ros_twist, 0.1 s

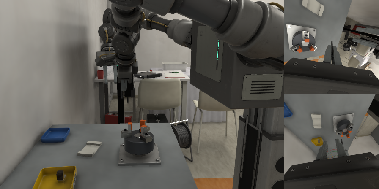R 454 -208 265, -2 49 -87, -100 -2 1, 26. L 408 -106 260, 2 -55 -83, -7 -83 55, 4. Base. Camera 460 784 457, -13 -96 -25, -99 13 0

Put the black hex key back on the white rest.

right_twist: {linear: {x: -0.011, y: 0.114, z: 0.082}, angular: {x: 0.61, y: -0.02, z: 0.02}}
right_gripper: {position: 0.026}
left_twist: {linear: {x: 0.095, y: -0.001, z: 0.059}, angular: {x: -0.68, y: 0.16, z: 0.16}}
left_gripper: {position: 0.000}
cmd_vel: {linear: {x: 0.000, y: 0.000}, angular: {z: 0.00}}
